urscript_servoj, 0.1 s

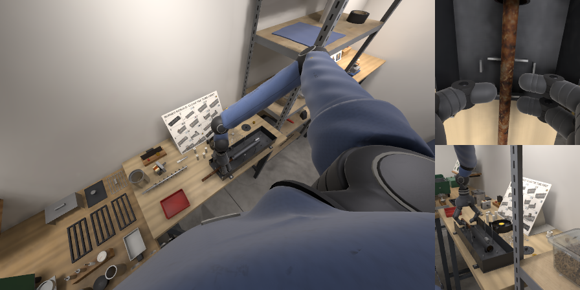R joints 82 43 -124 123 -58 -25 -28, 498 -223 878, 0 0 -100, -97 -23 0, 24, tips 0 -24 158, 15 22 160, -15 22 160. Torso joints 922. Base. Head -24 55. Camera 122 -38 1726, 52 -23 -82, -41 -91 0
servoj([1.4393, 0.7474, -2.1684, 2.1471, -1.0172, -0.4420, -0.4959])
rq_move(215)
set_thumb([0.000, -0.024, 0.158])
set_index([0.015, 0.022, 0.160])
set_middle([-0.015, 0.022, 0.160])
set_torso([0.922])
set_base([0.000, 0.000, 0.0000])
set_head([-0.4173, 0.9567])

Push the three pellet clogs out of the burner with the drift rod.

servoj([1.4305, 0.6491, -2.1623, 2.1542, -1.0639, -0.4593, -0.3732])
rq_move(214)
set_base([0.000, 0.000, -0.0006])
